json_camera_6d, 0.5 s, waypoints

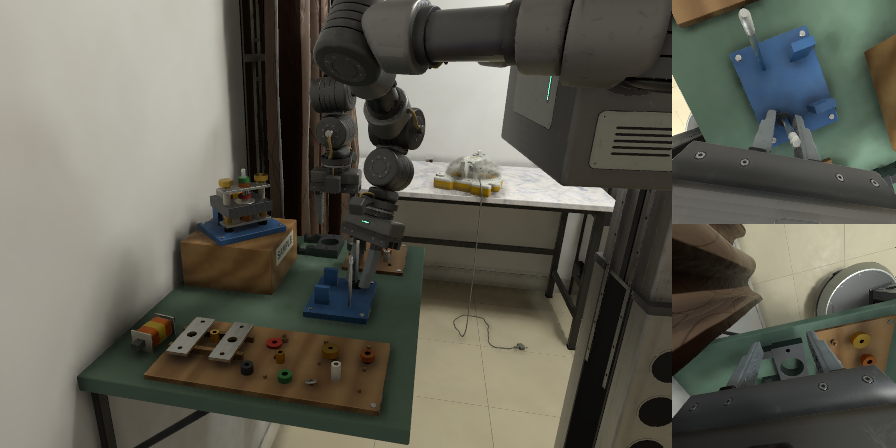R -1 -10 1131, -1 94 35, 98 8 -18, 62. L 41 101 896, -27 96 9, -70 -26 67, 24. Base. Camera 435, 2 -94 -35
{"right": {"position": [-0.001, -0.010, 1.131], "rotation": [0.200, -0.337, 0.920, 0.980, 0.082, -0.183], "gripper": 0.062}, "left": {"position": [0.041, 0.101, 0.896], "rotation": [-0.665, -0.114, -0.738, -0.698, -0.256, 0.669], "gripper": 0.024}, "base": [0.000, 0.000, 0.000]}

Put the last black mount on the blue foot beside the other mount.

{"right": {"position": [-0.001, -0.010, 1.131], "rotation": [0.200, -0.337, 0.920, 0.980, 0.082, -0.183], "gripper": 0.062}, "left": {"position": [0.041, 0.028, 0.865], "rotation": [-0.668, -0.115, -0.735, -0.694, -0.258, 0.671], "gripper": 0.024}, "base": [0.000, 0.000, 0.000]}
